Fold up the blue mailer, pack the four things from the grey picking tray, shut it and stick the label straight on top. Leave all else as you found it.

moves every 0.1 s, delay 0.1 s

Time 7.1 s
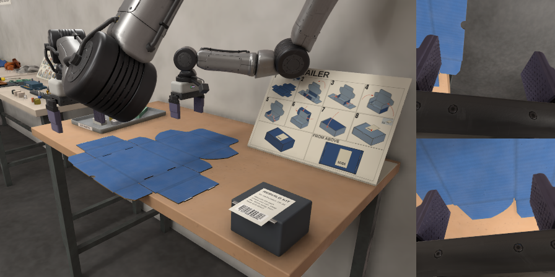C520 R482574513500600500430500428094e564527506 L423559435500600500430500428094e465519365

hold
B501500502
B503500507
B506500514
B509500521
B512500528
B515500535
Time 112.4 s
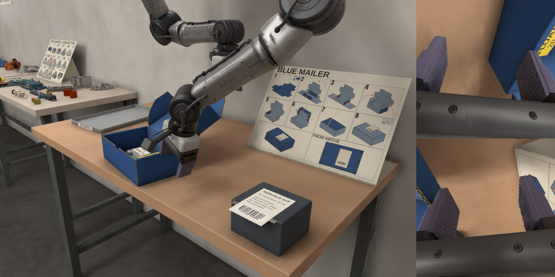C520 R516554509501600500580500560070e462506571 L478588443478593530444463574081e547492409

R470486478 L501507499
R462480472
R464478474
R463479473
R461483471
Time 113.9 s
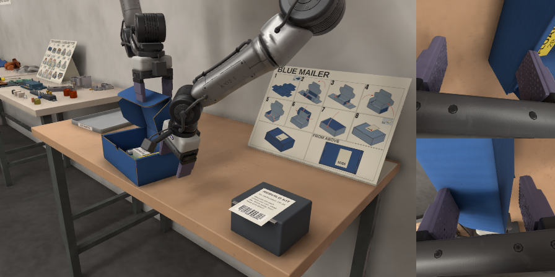C520 R461552467500600500580500560070e439517546 L478588443477593530444462574081e547492409

R481543487
R486544491
R491538495 L501507499
R494530497
R495524497
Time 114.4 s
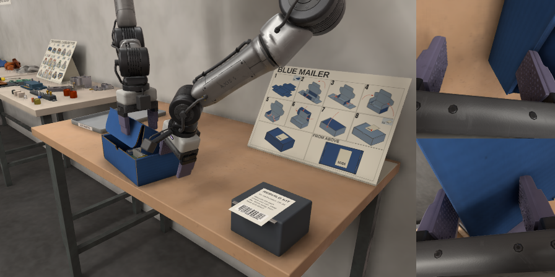C520 R453572461501600500580499560070e433517540 L478588443477593530444462574081e547492409

R494520497
R493523496
R492528496499500502500
R500500499500500500500 L500500499500500500500
hold
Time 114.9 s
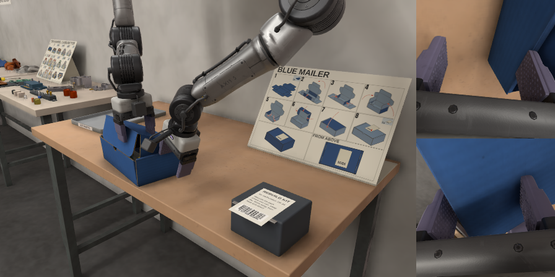C520 R451574459506600504579493561072e431517537 L478588443477592531444461574080e547492409

R501499502498501502500
hold
hold
hold
hold
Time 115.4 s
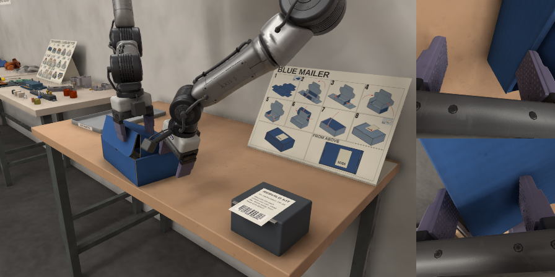C520 R451574459505600503579494560070e431517537 L477587443476592531445461574080e547492408

hold
R500499504497500504500 L500503499
R500496506495501507500 L500505499
R502497508 L500506499
R506500508499500502500
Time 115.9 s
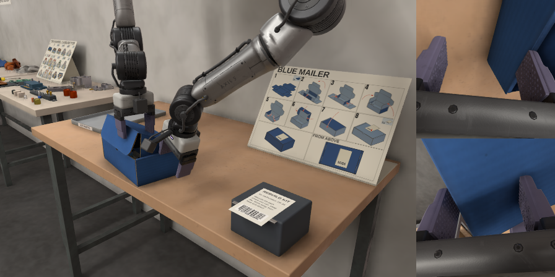C520 R451573459500600499580501560070e431517539 L477587443476592531445461574081e547492408

R508502509 L501505499
R510503509
R507506507
R505509504
R503510503
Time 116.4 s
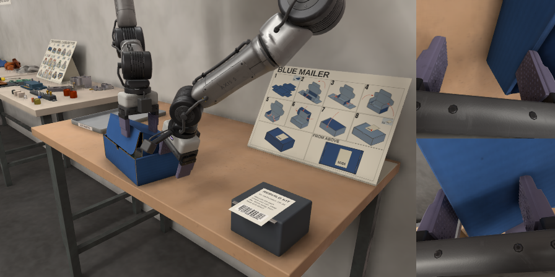C520 R453573462498600498580503560070e433517542 L477588443476592532445460574081e547492408

R502510502
hold
hold
hold
R501506502
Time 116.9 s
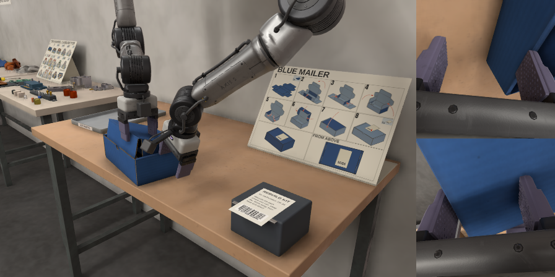C520 R452576462498600498580503560070e432517541 L477588443476592532445460574081e547492408

R499509500
R498511499
R497510498
R497509498
R496509498
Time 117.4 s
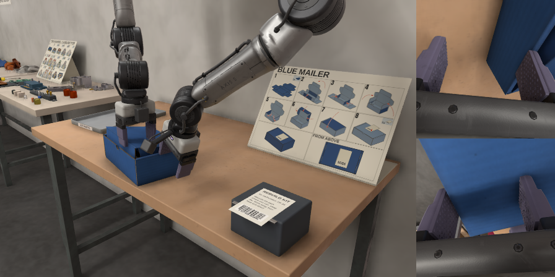C520 R451579460499600499580502560070e432517539 L477588443476592532445460574081e547492408

R496509498
R497509498
R498508498
R498507498
R498505499
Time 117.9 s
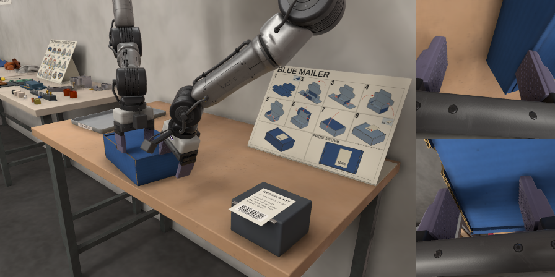C520 R450583460499600499580502560070e431517537 L477588443476592532445460573081e547492408

R498505499
hold
hold
R499487500 L502492498495500497500
R500472500 L503479496494499495500
R502475501 L506472492495499496500
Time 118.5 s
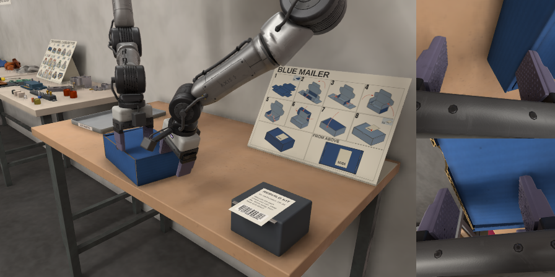C520 R449580459498600499580502560070e431517538 L478585443478593529444463575080e547492408

R501490500 L508474488
L506484491
hold
R500500501 L500500501
hold
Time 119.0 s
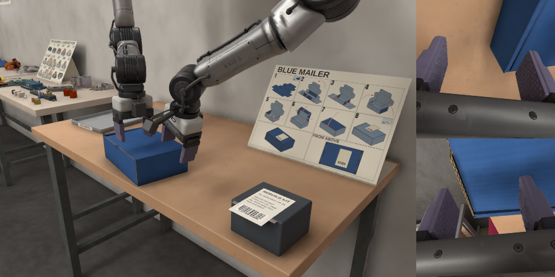C520 R449575460498600498580503560070e431517539 L480577440480594526443467575080e552486405

B500500499
B499503493
B499508482
B500514469
B500520456
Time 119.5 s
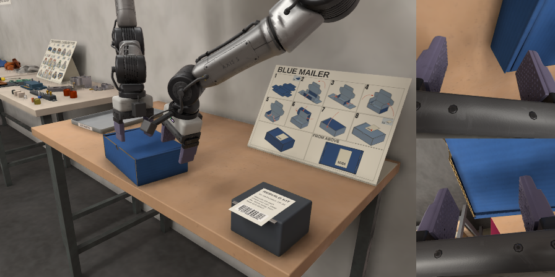C520 R449575460498600498582503557070e433517539 L480577439481594527445467577080e551486402

B498525445
B496529435
B495532429
B493534424
B491535422
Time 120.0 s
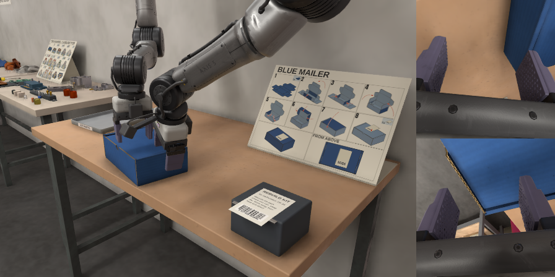C520 R450575456498600498593503538070e449517538 L474577429488594530464467587080e537486380

B489535422
B487532425
B486529430
B487525437
B488521446
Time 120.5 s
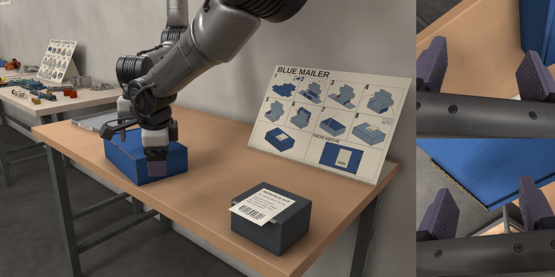C520 R453575455497600499599503514070e475517534 L470577423496594533487467594080e516486357

B490516457
B493511470
B496505483
hold
hold
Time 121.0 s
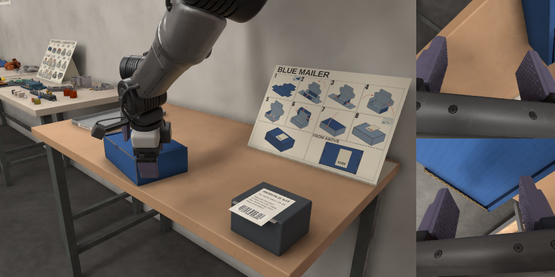C520 R455575455497600499600503499070e489517530 L468577420500594533500467594080e504486350

hold
hold
hold
hold
hold
R493498515500493500491 L505501493498495494497
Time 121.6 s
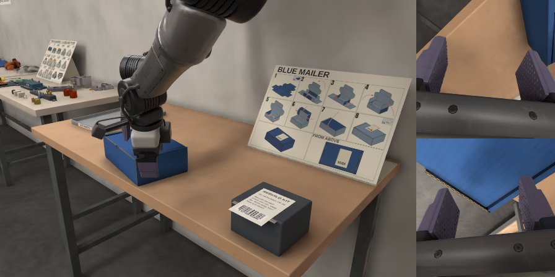C520 R455575455497600500600503499070e489517530 L468577421500594533500467594080e504486350

R487497530500486499482 L509502487495490488494
R482497539501483499500 L510502485494487486500
R483496538500483499473 L510502485494487486495
R484496536500483500500 L512502483494488486500
R484496537500483500479 L511502485494488486497
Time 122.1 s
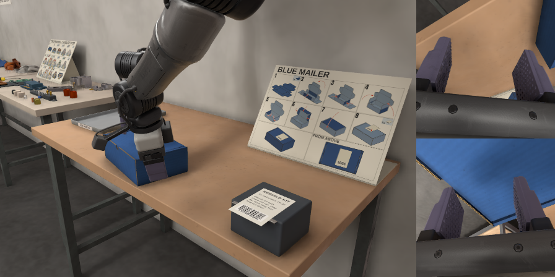C520 R449574469498600499598502522054e482517544 L472577415513595527479476595072e503485349

R483496537501483499500 L511502485494487486500
R483496537501483499487 L511502485493487486500
R484497536500483499500 L512502484494488485500
R485497534500484499500 L512501485494488485495
R490498522500490500500 L511501485494488486500
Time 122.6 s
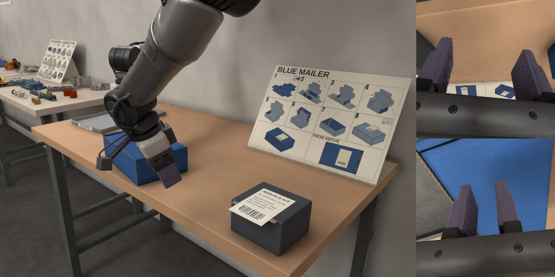C520 R440572489500600499586501551023e473512563 L478578407532592522454495589069e503484348

R496499508500496500500 L511501485494488486497
L512501484494488486500
L511501485494487486497
L511501486494487486500
L511501486494488485500
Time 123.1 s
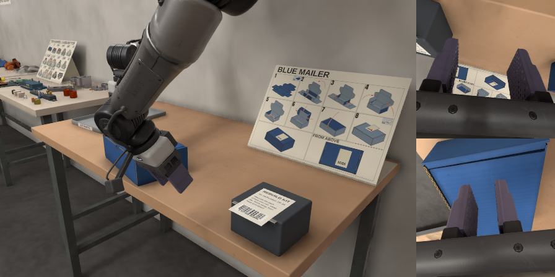C520 R438571494500600499581500559023e470510568 L484579399550584522437518575058e503483348

L511501486494488485500
L510500486494488486495
L511500486494488486500
L511501486494488486497
L511501486494487486500
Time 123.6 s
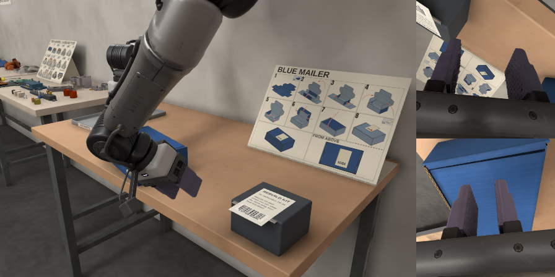C520 R438571494500600500581500559023e470510568 L490579392565571527430544556053e502484348

L511500486494488486497
L510500486494488486500
L509500487494488486497
L510501486494487486500
L510501486494488486500
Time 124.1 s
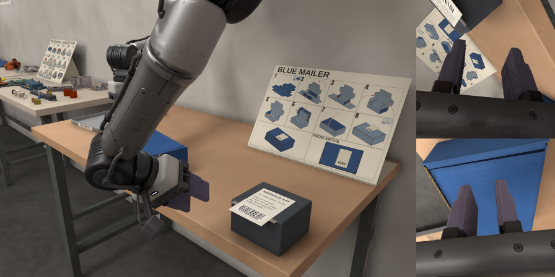C520 R438571494500600500581500559023e470510568 L495579384575556536434566534044e502485350

L510500487494488485500
R500500500 L509500487494488486495
L509500486494488486500
L509500487494487486497
L509501488494487486500
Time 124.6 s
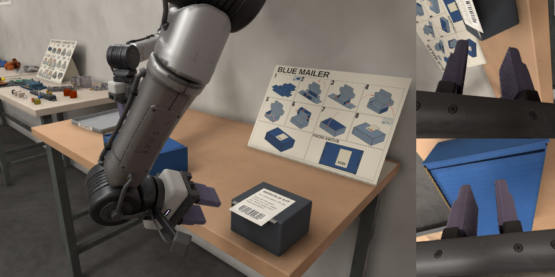C520 R438571494500600500581500559023e470510568 L500580378578542547446583515039e502488352

L509501487493488486497
L509501486494488486500
L509500486494488486500
L509500487494488486500
L507501488494489487500
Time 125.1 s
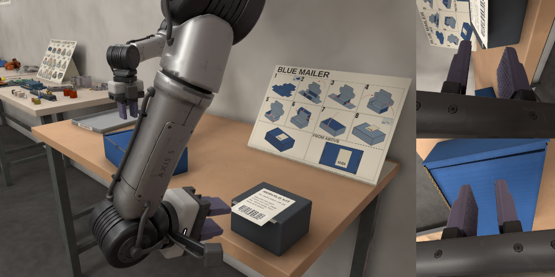C520 R438571494500600500581500559023e470510568 L505580371574528561469595495033e501493357

L504501493497493491500
L501500498499497497497
hold
hold
hold
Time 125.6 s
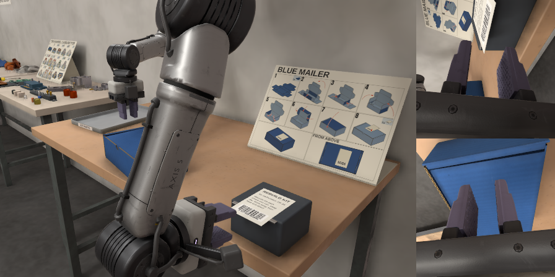C520 R438571494500600500581500559023e470510568 L507580367569521569485598485033e498496361

hold
L501500500
hold
hold
hold
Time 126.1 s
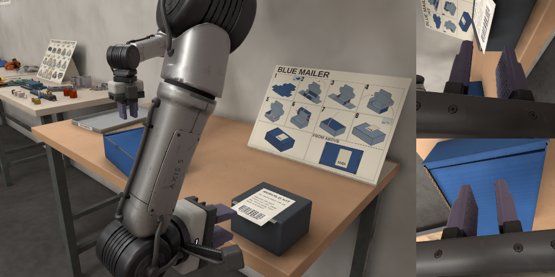C520 R438571494500600500581500559023e470510568 L507580367569521569485598485030e499496361

L510504510500500500497
L521507520
L523507522
L517505516500500500497
L511503512
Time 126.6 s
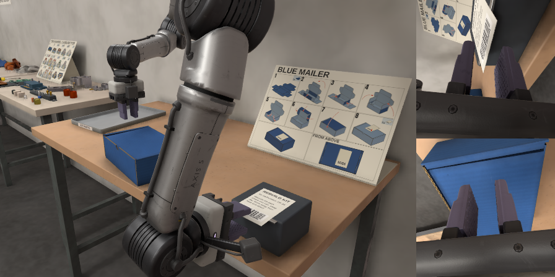C520 R438571494500600500581500559023e470510568 L514582373569521569485598485027e504496361

L511503511500500500496
L508502507
hold
L499500500
L500500500500500500497
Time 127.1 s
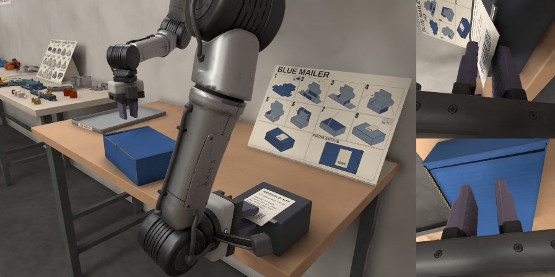C520 R438571494500600500581500559023e470510568 L518583377569521569485598485020e507496361

hold
L500500500500500500497
hold
L500500500500500500497
hold
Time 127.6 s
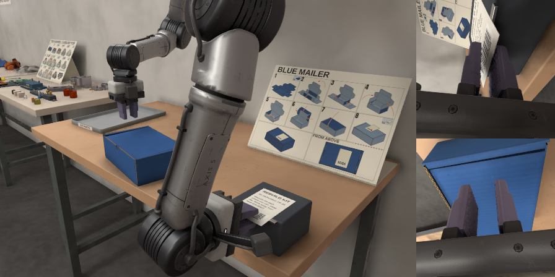C520 R438571494500600500581500559023e470510568 L518583378569521569485598485011e507496361

L500500500500500500497
hold
L500500500500500500497
hold
hold
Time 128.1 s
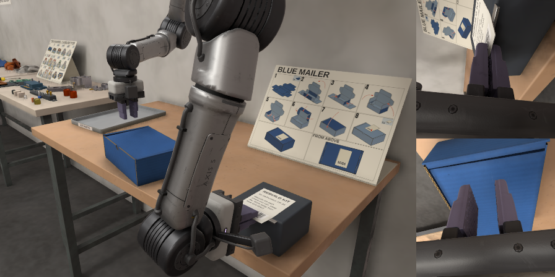C520 R438571494500600500581500559023e470510568 L518583378569520569486598486002e508496361

hold
hold
L499487500
L499470501
L495459504e516460462
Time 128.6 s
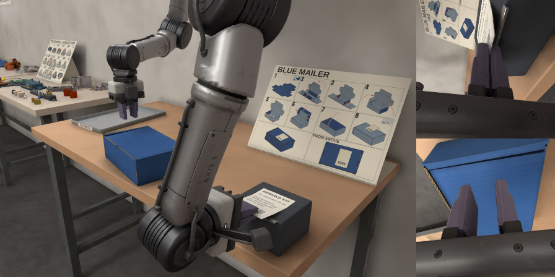C520 R438571494500600500581500559023e470510568 L518581378570519569486598486000e509494359

L489462511
L480476525500501500500
L473490537500502500500
L467498544500502500500
L467500543500502500500
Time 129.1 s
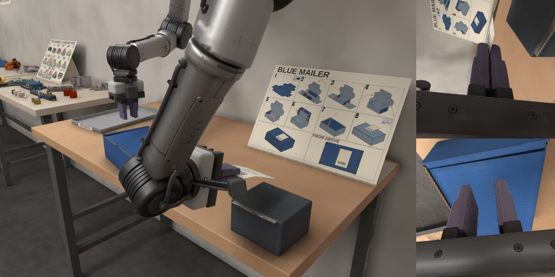C520 R438571494500600500581500559023e470510568 L509566389571521567484598485000e512483348

L467501542
L467501542501502500500
L467500542
L467500543500502500500e478518519
L468500542500502500500
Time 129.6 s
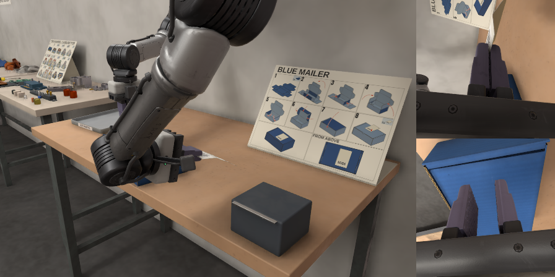C520 R438571494500600500581500559023e470510568 L493566409573521565484598487000e504492356

L467500542500502500500
L468500542500502500500
L468501542500502500500
L468501542500502500500
L467500542
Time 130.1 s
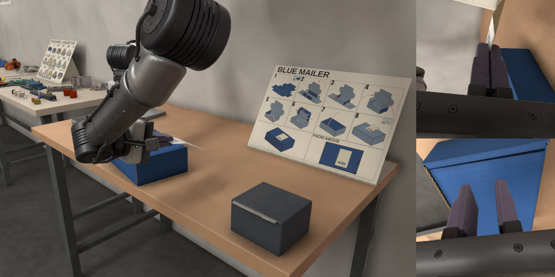C520 R438571494500600500581500559023e470510568 L476567432576521562484598487000e491502369

L468500542500502500500
L468501542500502500500
L468501543500502500500
L468500542500502500500
L467500542e465500543
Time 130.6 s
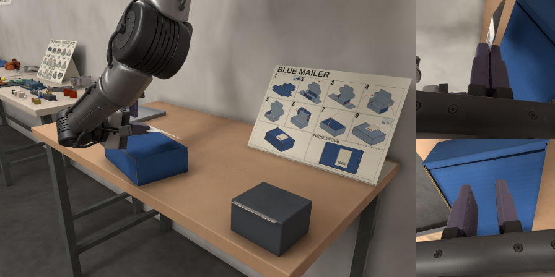C520 R438571494500600500581500559023e470510568 L459567454578520559484598488000e476508389

L469500539499502501500
L480500525
hold
hold
hold
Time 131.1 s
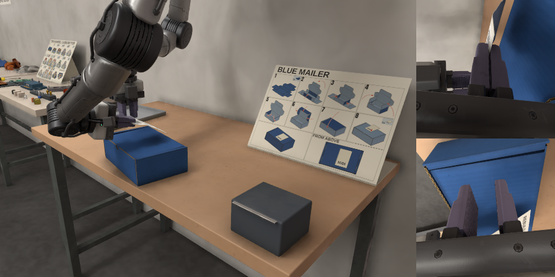C520 R438571495500600500581500559023e470510568 L447567470580521557483598488000e463508405

L499511499499500502500
L497522498498500504500
L497524498495500507500
L496520498493500510500
L496518497492500511500
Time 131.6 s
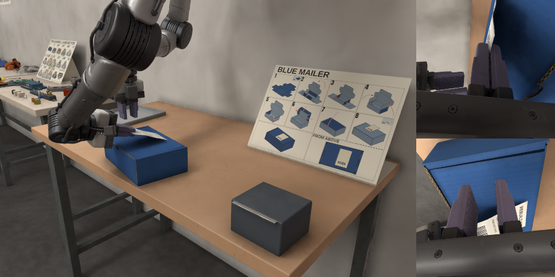C520 R438571494500600500581500559023e470510568 L446575469578530556476596483000e462508409

L496515497493500509513
L497509498496500506500
L499503499
hold
hold
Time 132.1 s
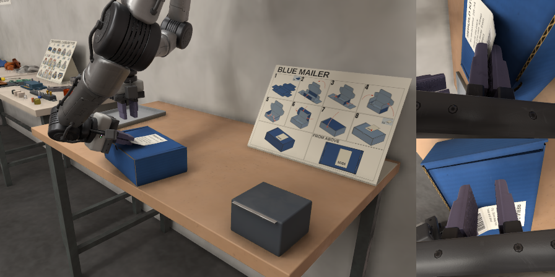C520 R438571494500600500581500559023e470510568 L445580467574543553465590475007e462507407

hold
hold
hold
hold
L491498494
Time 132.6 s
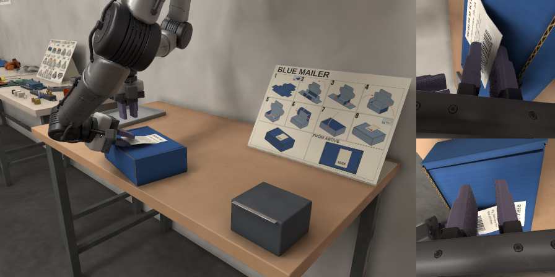C520 R438571494500600500581500559023e470510568 L445580467574542553465591475013e462507407

R502501497 L484494486500500500509
R511505482 L488488474
R523511466501500499500 L500484464500500500523
R531514457501500498500 L513481455e517494448
R529514458501500499500 L517478454500499499530
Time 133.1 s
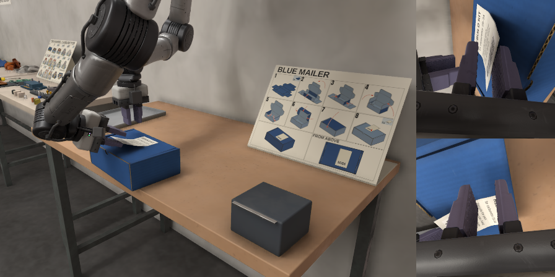C520 R444574485501600500581499559023e472512562 L442574455574543553465590475024e462506399

R521515469501500499500 L518477454
R514517480 L518478457
R507518491 L512486473
R503516498 L504495491
R500510502
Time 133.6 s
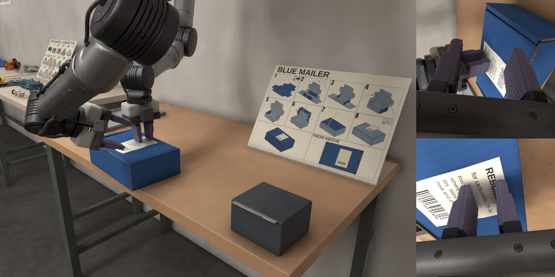C520 R453582473502600501581497558023e476516548 L450565436573543553466590475050e473500375

hold
L500500500
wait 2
R500499502500500500540
R500494502500500500540
R500493501499500500540
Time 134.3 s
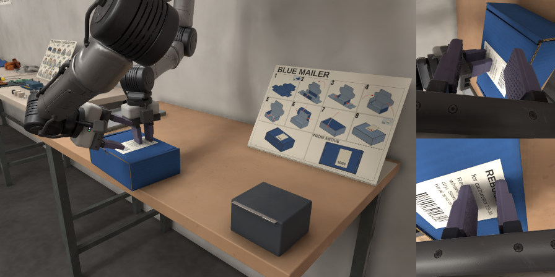C520 R453583473502600502581497558023e476516548 L449565436573542553466591475050e473501375

R499497500499500500540
R500500500500500500540
R500500500500500500540
R500502500500500500540
R500505500500500500532
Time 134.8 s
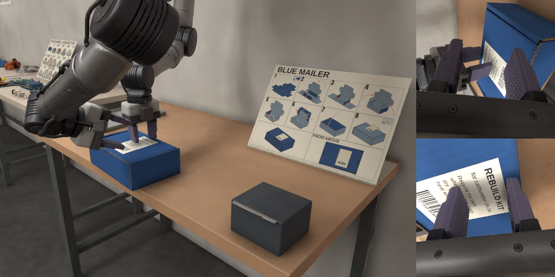C520 R453581473502600502581497558050e476516548 L449565436573542553466591475050e473500375

R500507499
R500507499
R500505500
hold
hold
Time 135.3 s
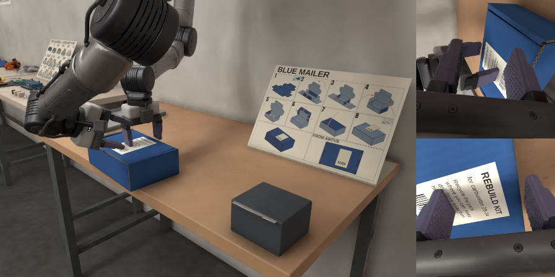C520 R452583473502600501581498558081e476516548 L449565436573542553466591475050e473500375

R499483503
R496462506
R488454516500500500500
R480461527
R474467536499500501500
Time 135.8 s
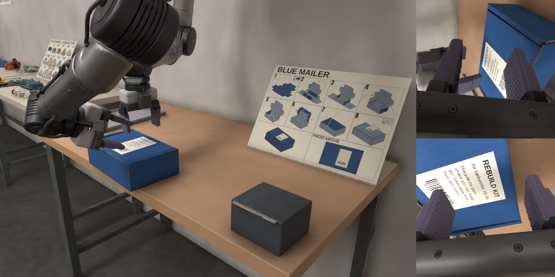C520 R450571476501600501581498558082e474515553 L449565436573542553466591475050e473500375

R474473536e491490533
R483483524
R494494508500500500500
hold
hold
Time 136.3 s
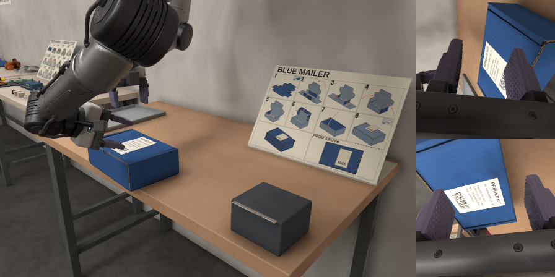C520 R441560489501600500581500558082e471511565 L449565436573542553466591475050e473501375

R496508482503498497500 L505500492
R492515464505496494500 L510500483
R490518451506495492500 L513500475
R491518454507495491500 L512500479
R491518457507495492500 L508500490
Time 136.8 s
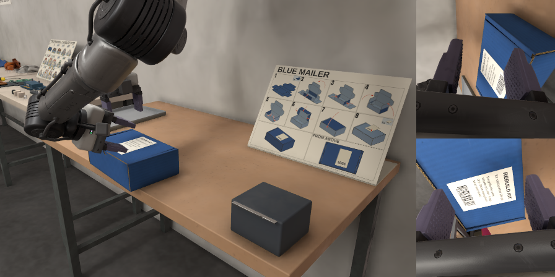C520 R438565476508600506578490562082e465514550 L453565430573542553466591475050e476499371

R491518458506495492500
R494522468505496494500
R497527482503498497500
R501530495
R504527502500500500500
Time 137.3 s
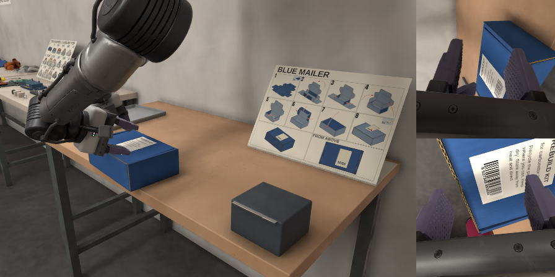C520 R435576458519597517571475566082e457512524 L455565427573542553466591475050e478498368

R508517507
R511507510
R512502512
R512501512
R513501512
